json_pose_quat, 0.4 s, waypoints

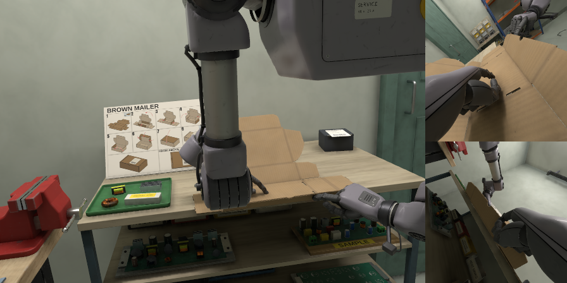R 256 -92 845, 80 22 -56, 34 61 71, 0, tips 32 78 94, 26 102 124, 5 40 64, -11 37 59, -27 36 54. L 393 127 843, 2 -18 -98, -13 97 -18, 0, tips 33 -78 95, 27 -118 118, 5 -40 64, -11 -37 59, -27 -36 54. Base. Camera -490 296 1268, 96 -9 -25, -12 -99 -8
{"right": {"position": [0.256, -0.092, 0.845], "rotation": [0.370, 0.334, 0.819, 0.285], "gripper": 0.000, "thumb": [0.032, 0.078, 0.094], "index": [0.026, 0.102, 0.124], "middle": [0.005, 0.040, 0.064], "ring": [-0.011, 0.037, 0.059], "little": [-0.027, 0.036, 0.054]}, "left": {"position": [0.393, 0.127, 0.843], "rotation": [0.004, -0.068, 0.993, -0.092], "gripper": 0.000, "thumb": [0.033, -0.078, 0.095], "index": [0.027, -0.118, 0.118], "middle": [0.005, -0.040, 0.064], "ring": [-0.011, -0.037, 0.059], "little": [-0.027, -0.036, 0.054]}, "base": [0.000, 0.000, 0.000]}

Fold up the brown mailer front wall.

{"right": {"position": [0.303, -0.098, 0.872], "rotation": [0.329, 0.314, 0.862, 0.222], "thumb": [0.033, 0.078, 0.095], "index": [0.026, 0.112, 0.121], "little": [-0.027, 0.036, 0.055]}, "left": {"position": [0.390, 0.127, 0.833], "rotation": [0.007, -0.071, 0.995, -0.068], "index": [0.025, -0.102, 0.124], "ring": [-0.011, -0.037, 0.060], "little": [-0.026, -0.036, 0.055]}, "base": [0.000, 0.001, 0.000]}
